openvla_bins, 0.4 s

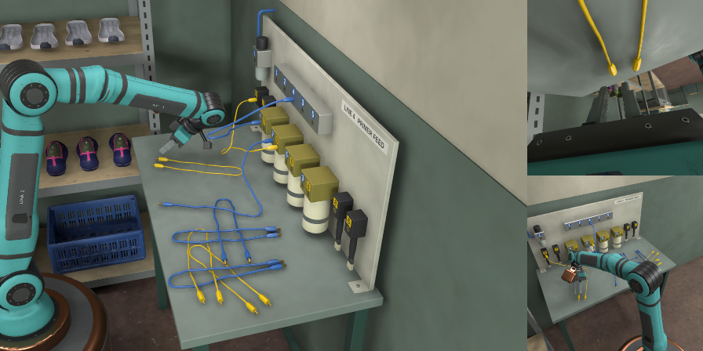R -327 -92 1875, -72 53 46, -15 53 -84, 22. Camera 983, 2 -85 -53

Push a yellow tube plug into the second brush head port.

126 144 138 128 128 128 52
